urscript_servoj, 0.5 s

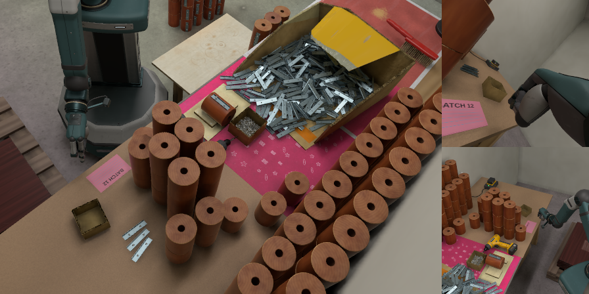R joints -1 41 118 -51 2, 682 32 777, 57 4 -82, 82 -1 57, 0, tips 21 44 81, 17 48 125, 6 43 74. Torso joints 487. Camera 1257 301 1829, -51 13 -85, 5 99 13
servoj([-0.0255, 0.7190, 2.0648, -0.8974, 0.0341])
rq_move(255)
set_thumb([0.021, 0.044, 0.081])
set_index([0.017, 0.048, 0.125])
set_middle([0.006, 0.043, 0.074])
set_torso([0.487])

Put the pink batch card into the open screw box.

servoj([-0.0221, 0.9226, 1.9906, -1.0282, 0.0331])
set_middle([0.006, 0.044, 0.075])
